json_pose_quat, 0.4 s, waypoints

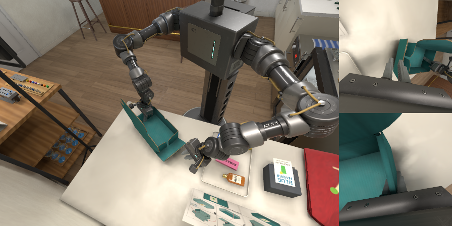R 551 -80 19, 29 -1 -96, -5 -100 0, 9. L 560 311 146, 24 -51 -83, -5 -86 51, 14. Base. Camera 754 509 852, -34 -49 -80, -75 65 -8
{"right": {"position": [0.551, -0.080, 0.019], "rotation": [0.004, 0.989, -0.023, 0.146], "gripper": 0.009}, "left": {"position": [0.560, 0.311, 0.146], "rotation": [0.267, 0.956, 0.009, 0.121], "gripper": 0.014}, "base": [0.000, 0.000, 0.000]}

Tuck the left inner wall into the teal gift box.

{"right": {"position": [0.553, -0.080, 0.011], "rotation": [0.005, 0.988, -0.027, 0.154], "gripper": 0.008}, "left": {"position": [0.562, 0.303, 0.068], "rotation": [0.300, 0.946, 0.018, 0.119], "gripper": 0.040}}
